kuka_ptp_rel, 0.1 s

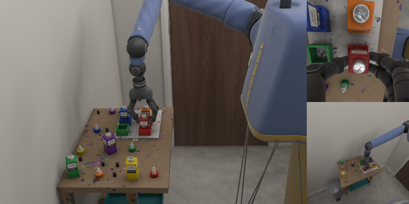R joints 111 33 -124 122 -62 5 -3, 617 -148 84, -4 1 -100, -100 5 4, 38, tips 0 -29 175, 15 31 176, -15 31 177. Torso joints 722. Base. Camera 412 1325 946, 9 -88 -46, -100 -7 -6

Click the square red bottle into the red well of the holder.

PTP_REL {A1 0.39, A2 0.07, A3 0.27, A4 0.22, A5 -0.27, A6 0.36, A7 0.20}
GRIP(40.2)
SET_thumb({thumb_x 0.0, thumb_y -1.4, thumb_z 0.0})
SET_index({index_x 0.0, index_y 1.9, index_z 0.1})
SET_middle({middle_x 0.0, middle_y 2.0, middle_z 0.1})
